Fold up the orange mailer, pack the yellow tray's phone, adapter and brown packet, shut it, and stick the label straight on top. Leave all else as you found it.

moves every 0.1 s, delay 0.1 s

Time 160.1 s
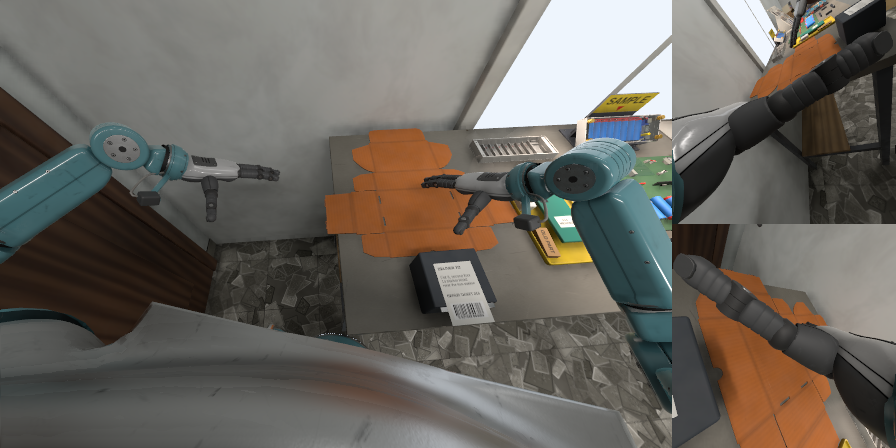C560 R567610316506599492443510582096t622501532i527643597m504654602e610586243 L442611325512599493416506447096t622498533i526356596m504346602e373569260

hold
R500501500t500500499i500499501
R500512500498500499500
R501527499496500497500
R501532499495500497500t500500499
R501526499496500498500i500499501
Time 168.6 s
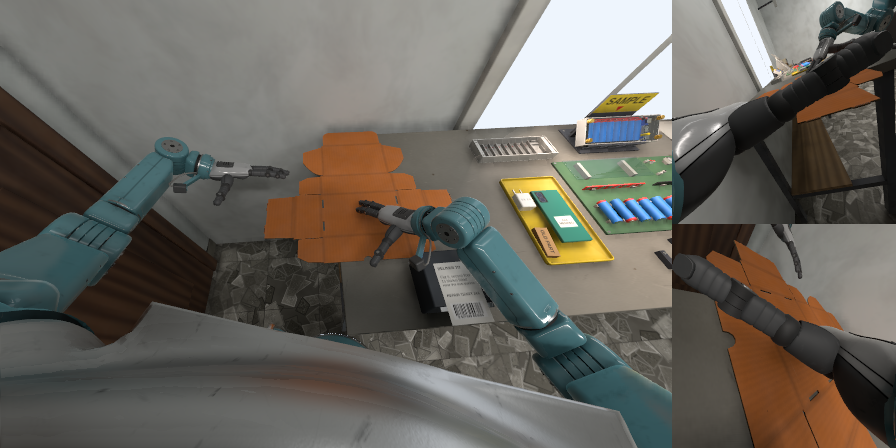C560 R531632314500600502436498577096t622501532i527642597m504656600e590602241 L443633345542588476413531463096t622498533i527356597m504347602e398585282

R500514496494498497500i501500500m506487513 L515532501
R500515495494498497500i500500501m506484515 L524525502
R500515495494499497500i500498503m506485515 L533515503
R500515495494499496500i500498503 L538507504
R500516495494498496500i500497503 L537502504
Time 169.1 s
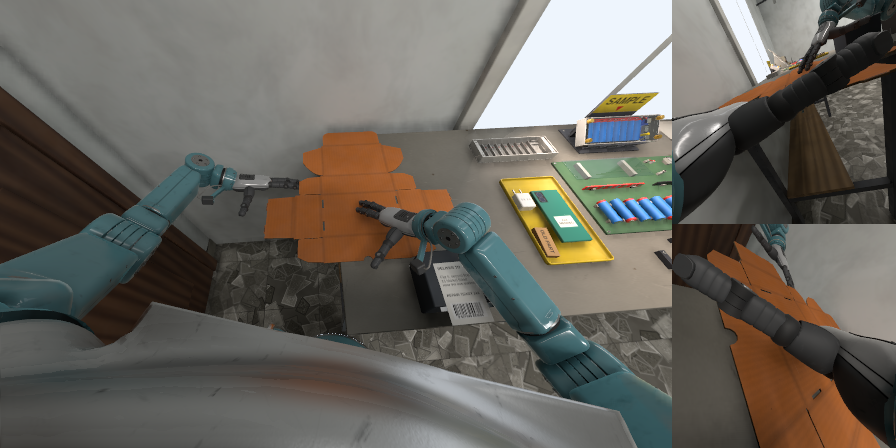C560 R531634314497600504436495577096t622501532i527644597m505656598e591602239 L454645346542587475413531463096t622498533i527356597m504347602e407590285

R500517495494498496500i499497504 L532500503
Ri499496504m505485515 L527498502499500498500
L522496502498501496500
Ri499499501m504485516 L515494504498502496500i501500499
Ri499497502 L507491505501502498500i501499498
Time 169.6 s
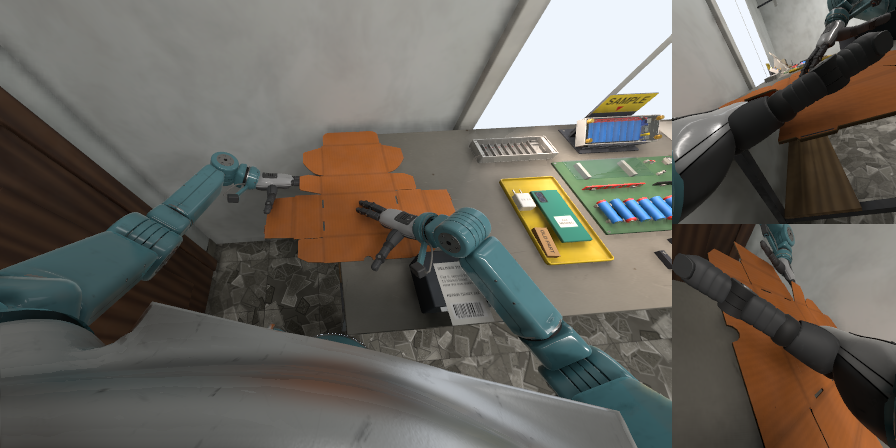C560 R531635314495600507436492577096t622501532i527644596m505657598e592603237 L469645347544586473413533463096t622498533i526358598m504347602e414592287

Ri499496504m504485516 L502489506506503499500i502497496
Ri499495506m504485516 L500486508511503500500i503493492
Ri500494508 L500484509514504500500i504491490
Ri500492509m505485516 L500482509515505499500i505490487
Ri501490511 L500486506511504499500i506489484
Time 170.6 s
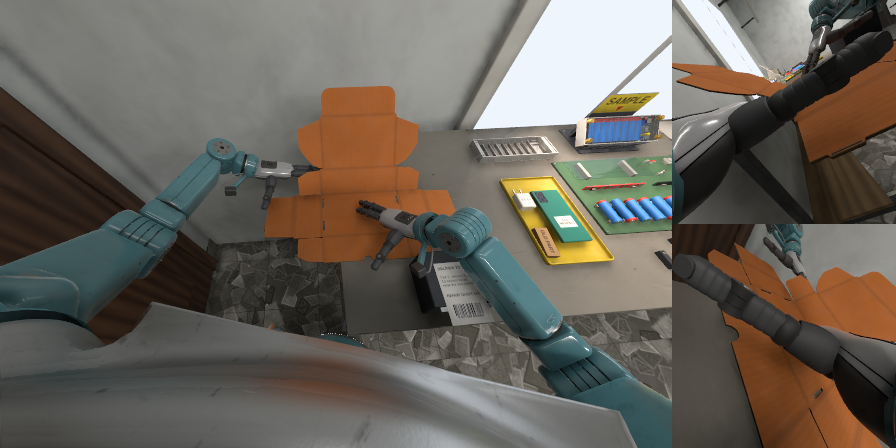C560 R531634314495600507436491577096t622501532i528643597m505656599e592603237 L469637351542590489411539478096t622498533i529352591m504347602e413591287

Ri500493506m505485515 L502491501507503501500i498509510e492497499
Ri499494506 L502485501512506503500i498509510
Ri498494506m504485516 L503483497513507505500i500505506
Ri497495506m503485515 L504484491511507506500i504497498
L505486484507505507500i509488488
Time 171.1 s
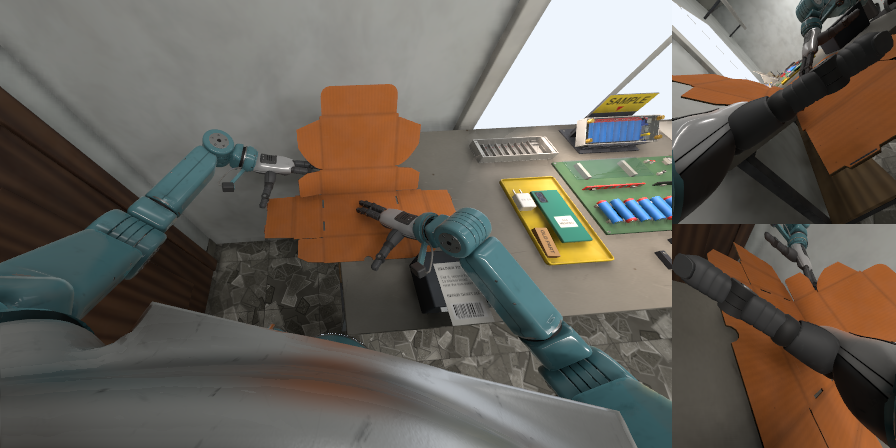C560 R531635314495600507436491577096t622501532i527643596m505657598e592603236 L470631352537593500408537489096t622498533i522366607m504347602e409589287

Ri498494507m503485515 L506487479502502510500i513487486
L505488476500500514500i513491488
Rm505485516 L505489475499499517500i511496493
Ri500493508 L505492474498497519500i506496493
Ri501493508m506485516 L505496475498495518500i501498496
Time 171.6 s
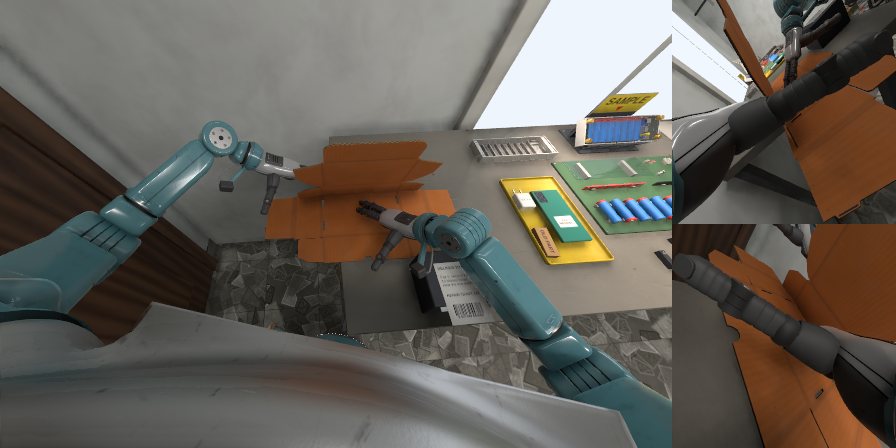C560 R531635314495600507436492576096t622501532i526644596m503657598e592603237 L472624342515599502402515489096t622498533i533354593m504347602e400586284

Ri502492508m507485515 L504499480498495516500i494500500
Ri503495505m507486515 L502500485498497512500i489506507
Ri503498501m508486514 L501501492499499507500i488510512
L499503496499500504500i492509511
Ri501497503m506486515 Li501507509
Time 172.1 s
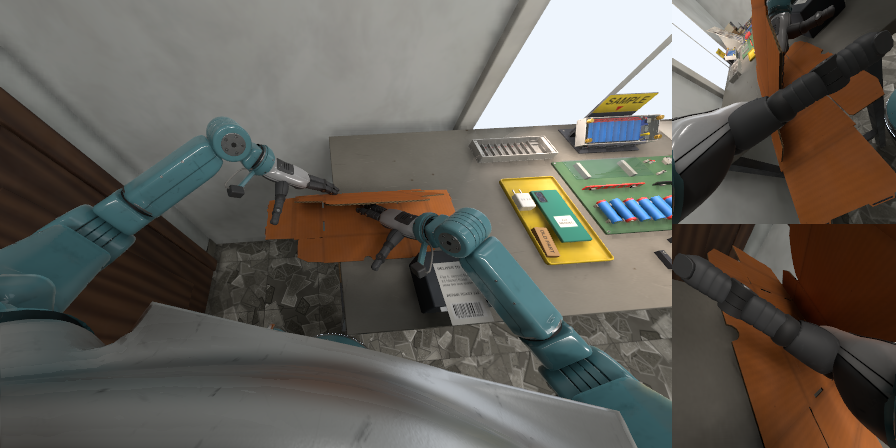C560 R531635314495600507436492577096t622501532i528645595m506657597e591603237 L473623334495600500402495482096t622498532i519356595m504347602e399584285

Ri499495506m504485516 L498504501499501500500i511507509
Ri497494508m503485516 L498504507500503496500i513507509
Ri496492509m502485516 L497505514501505491500i513507508
Ri496490511m501485516 L495507519502507487500i513505504
L493510522502507484500i512497494
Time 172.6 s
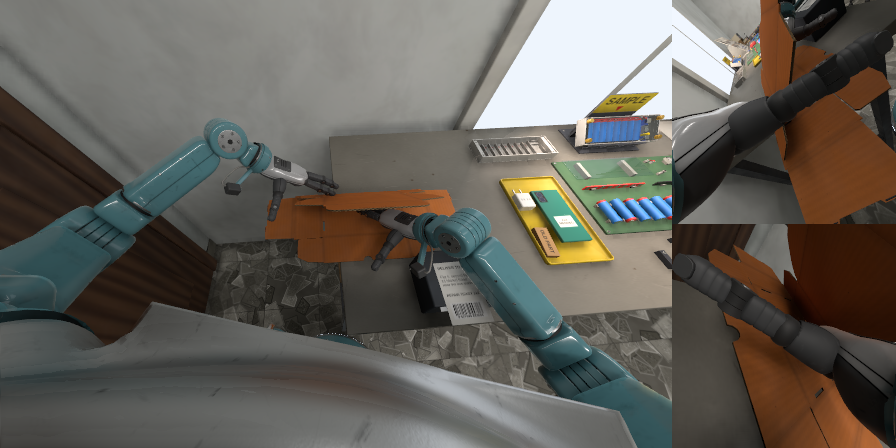C560 R531635314495600507436492577096t622501532i526644596m504657598e592603237 L473623337504600501401504486096t622498532i529360602m504347602e399584285

Ri498491509m503485516 L493513523502506483500i506495493
Ri500493507m504485516 L494514523502504484500i496494493
Ri502495505m506485516 L496513520501502486500i487493493
Ri504495504m507485515 L497512517501500489500i487494492
Ri504495505m508486515 L498510515500499493500i487495492
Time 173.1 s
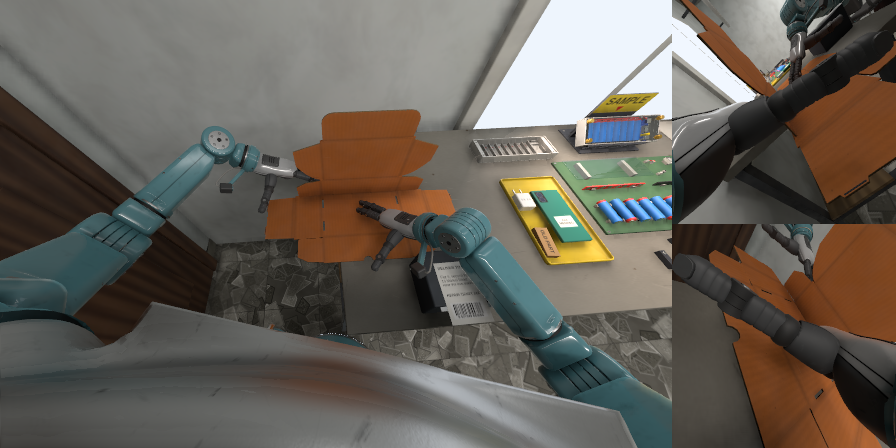C560 R531635314495600507436491576096t622501532i526644596m503657598e592603237 L471629348532595502406532493096t622498532i526356596m504347602e404588284

Ri504494505m508486514 L496507513499497498500i491495492
Ri503494506 L485500505499493507500i501495493
Ri501494507m506487514 L473494496499490514500i508499499
Ri499495508m504485516 L470491491498488517500i511503504
Ri497495507m502485516 L475492490497487518500i513506507
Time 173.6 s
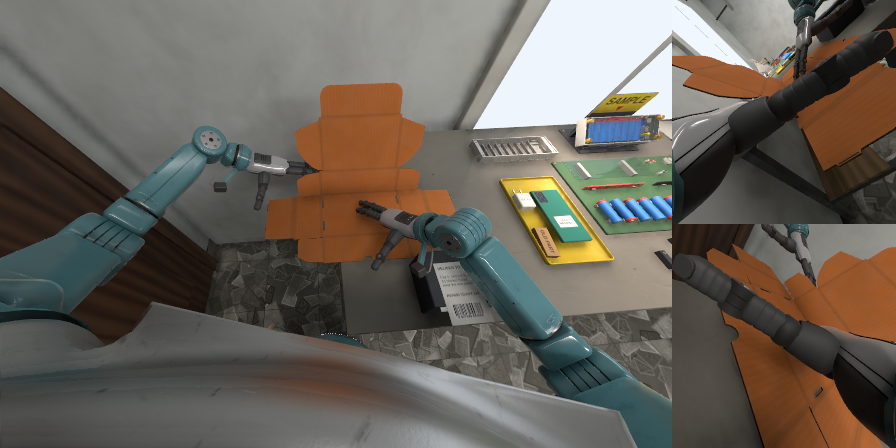C560 R531635314495600507437492577096t622501532i529644596m506657597e592603237 L463629350524597504405524482096t622498532i523352591m504347602e401587283

Ri496494508m501485516 L483495489496486517500i512509509
Ri495493508m500485516 L491497490496486514500i508511511
Ri496496505 L496499494497491508500i500509509
R500514496i499500500 Li491503504
Ri502503495m505485516 Li489495496
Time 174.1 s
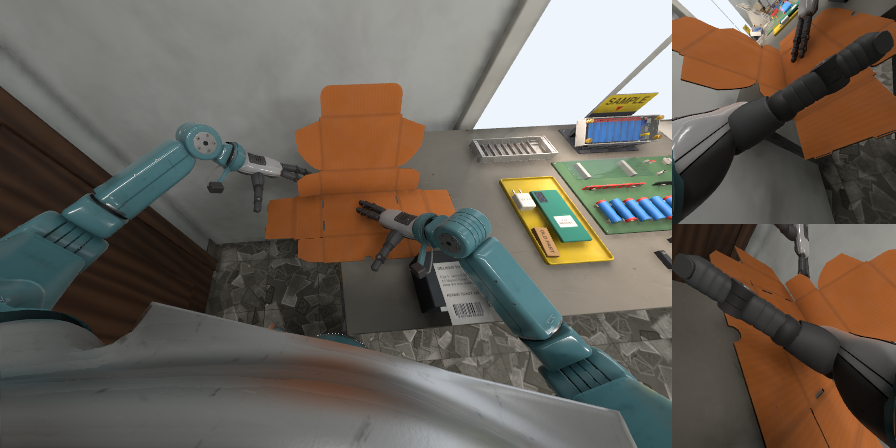C560 R531635314495600507436492576096t622501532i524644596m502657598e592603237 L456627345500600501407500462096t622498532i534365605m504347602e392581280

Ri504505493m507485516 Li494493493
Ri506504493m509485516 Li499494494
Ri506504493m509485516 Li501496496
Ri501501498m503497504 Li501498498
Ri498501499 L497503499500501500500
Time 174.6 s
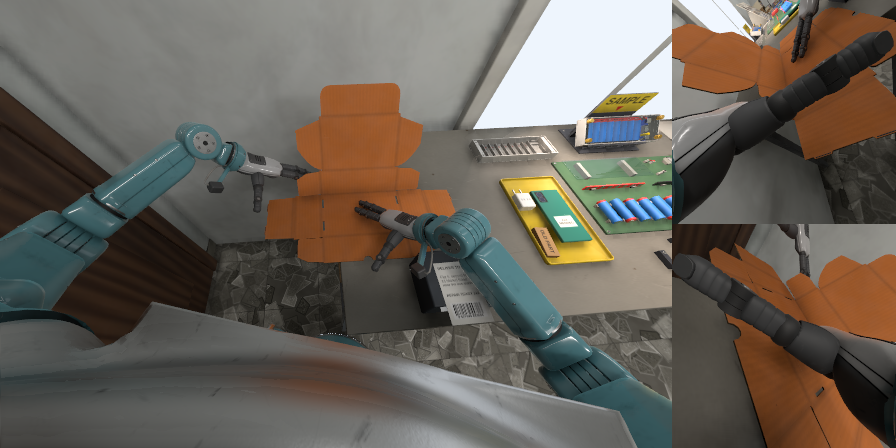C560 R531635314496600507436492577096t622501532i531648591m505659595e592603237 L455627345500600500407500462096t622498532i526357597m504347602e392581280

Ri496501499m502497505 L493505497500502500500i501499499
Ri496500500m503497505 L490502492500504500500i501499498
Ri496498504m504497505 L490495488500505500500i501499498
Rm504497505 L495490482500507500500i501499498
Rm504497505 L503489479500508500500i501500500
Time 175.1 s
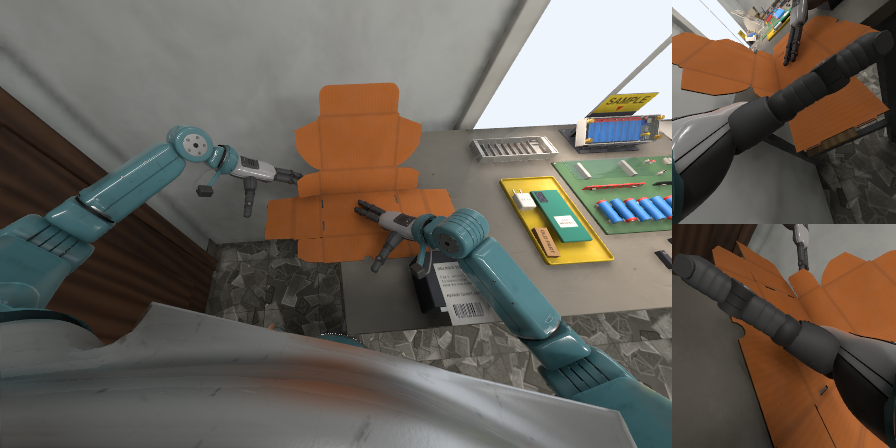C560 R531636313497600505436494576096t622501532i527650588m503663589e591603237 L452626341500600501405500468096t622498532i527356595m504347602e389579278

Rm504497505 L512490480499508500500i501501502
L520492484499509500500
Ri499497504m504497505 L522495490500509500500i502502502
Ri500497504 L521498495500507500500i502499499
Ri501497504 L522500496500500500500
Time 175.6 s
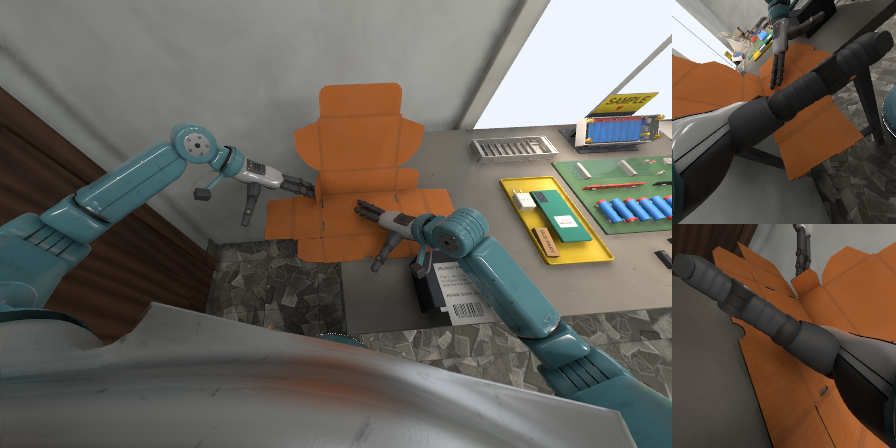C560 R531636313497600504435494576096t622501532i527650588m504663589e591603237 L460622333500600501402500482096t622498532i528358598m503348603e388579278

L524503495499494500500i499499499m502499499
Ri502498504 L524505494500489500500i499499498m503499499
L522506496500487500500m503499498
L518506498500487499500i499499499m502498498
Rm503497505 L514506500500489499500i499501501m500499499
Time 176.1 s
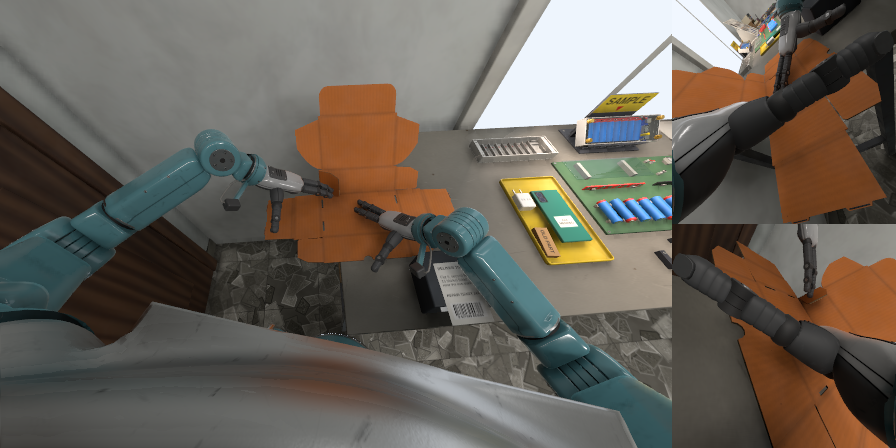C560 R531636313497600504436495576096t622501532i528651587m505663588e591603237 L471624330500600500405500468096t622498532i527355595m507347602e393583279

Ri500497505m502497505 L509505501500493500500m497501501
L504504501i501500500m496501501
Ri499497505m501497505 L496503499500503500500i500500501m496501502
Ri498497505 L488501498500509500500m496501502
Rm501497505 L483500500500511500500i500500499m498501502
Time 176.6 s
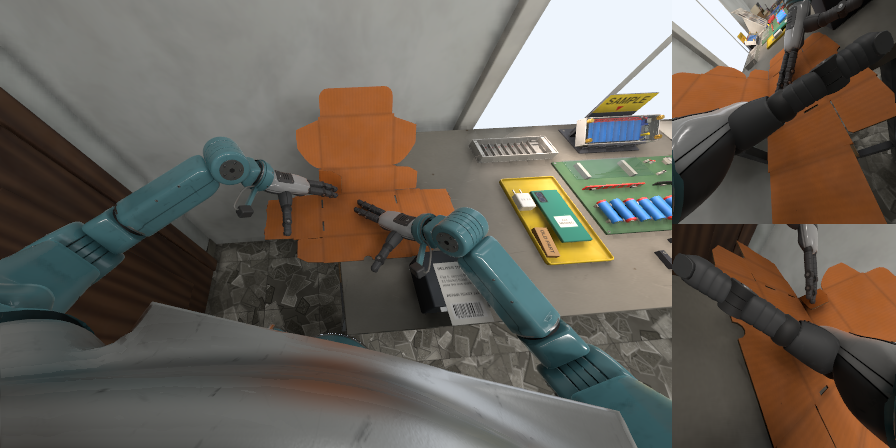C560 R531636313497600504436495576096t622501532i528651587m504663588e591603237 L473625330500600501407501463096t622498532i527356596m503346602e395586279

Rm501497505 L483500502500511500500i500499498m500499498
L484500503499511500500i500499498m502499498
R500507499m502497505 L484500504499510501500i500501501m504498498
R498502500i501497505m503497505 L481501504500507501500m504498498
R497495502m504497505 L477503502500503500500
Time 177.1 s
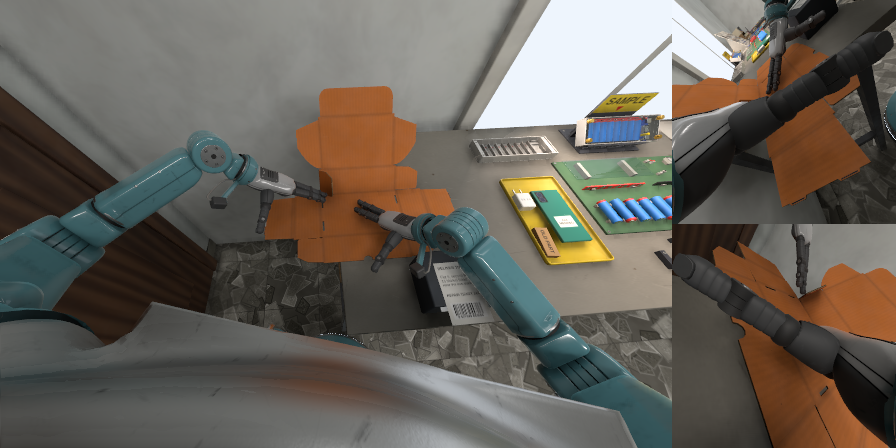C560 R531636313497600504435495576096t622501532i527650587m504663588e591603237 L465625331500600501402500482096t622498532i527356596m505348604e391581278

R495489504i502497505 L466505490500501497500m500498498
R495484505496499497500i501497504m503497504 L457504475501501494500m498499498
R498479509497492496500m501497505 L459506461501502491500m498499498
R504476515497485495500i499499502m498499501 L469508454501503489500e463457461
R509482520497480494500i498498502 L481512450501504487500m499498498
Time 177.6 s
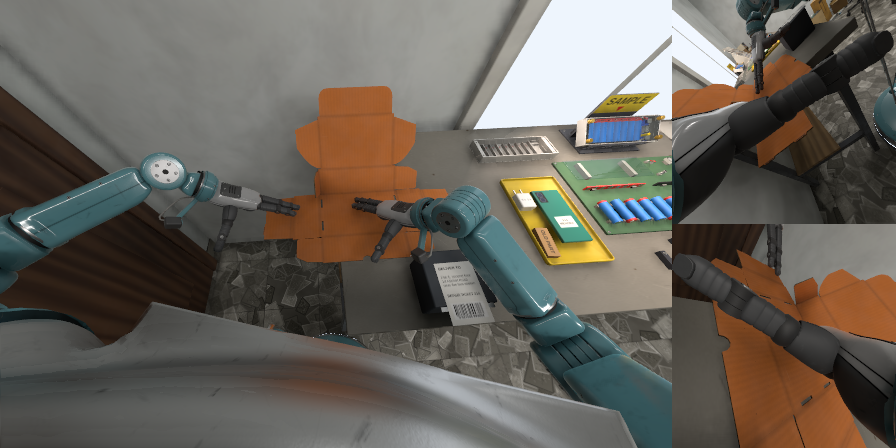C560 R530628316502600500430501571096t622501532i528646594m507657598e590601245 L447627319511599502402511485096t622498532i527357597m505348604e376571265

R510489522497477494500i499499501m498499501 L489515448501505486500m500498498e482461480
R510493523497475494500i500501498m499497504 L496524452501505485500e492490478
R510494523497474494500i500502498 L499535460501505485500m500499498
R511495523496474493500i500502498m500497503 L507544472501504484500m500499498
R511494523497475493500m500499501 L518546484501503485500
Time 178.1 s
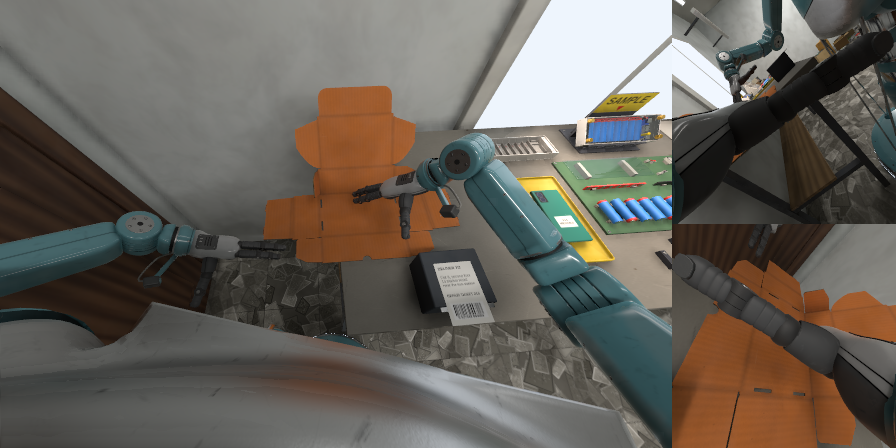C560 R536623327514599497407514534096t622501532i527644597m505654601e590589263 L444639295536593503407536494096t622498532i527357597m505346602e368562250

R511500521497477494500i500501498 L536533493500501490500m500501500
R512507518498480495500 L550514498500500496500m500501501
R510515512499487497500 L557501501500499499500e517521512
R508520505i500502498 L556497502500498499500m500501501e517518515
R508521500i500502498 L539497501m500500501e512512511
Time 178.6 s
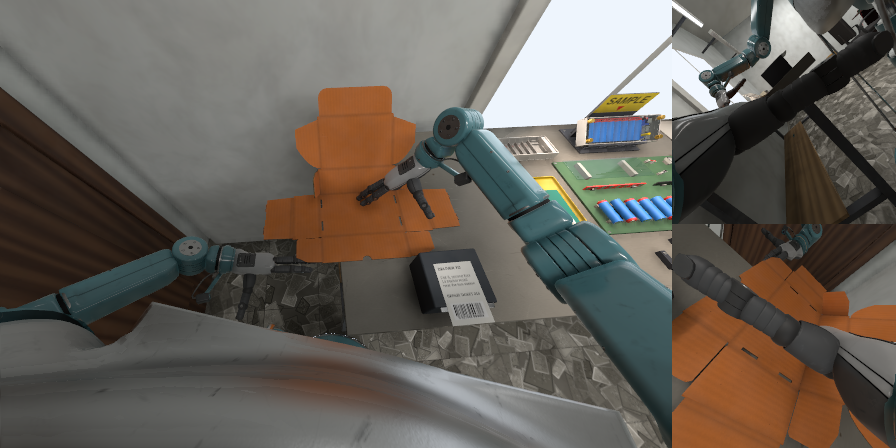C560 R541625336522598499402522501096t622501532i527643598m505655600e583578275 L467650293548588503412548495096t622498532i527357597m505347602e381586245

R511523498m499497504 L516498501m500501501
R508520499499500497500i500501498m498497504 L502499501m499500501
Ri500501499m497497505 L499500501m499500500
R503513498i501501498m496497505 Lm499499498
Ri501501498m496497505 Lm500499498
